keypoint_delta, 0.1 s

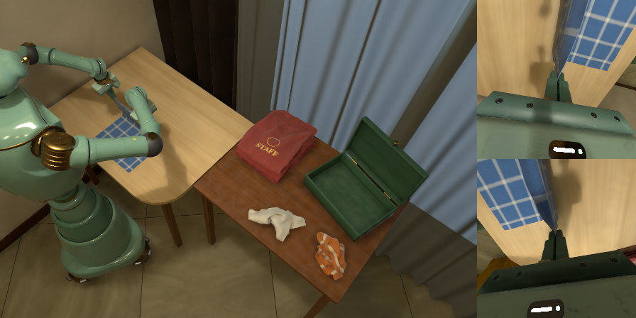R -392 1423 1098, 8 99 10, 65 -12 75, 2. L -593 1424 1265, 8 99 9, -65 12 -75, 2. Base. Camera 1615, 1 84 54, 100 -2 0

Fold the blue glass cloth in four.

R486515483504499505498499498 L484514482506499507500499500 B500500500
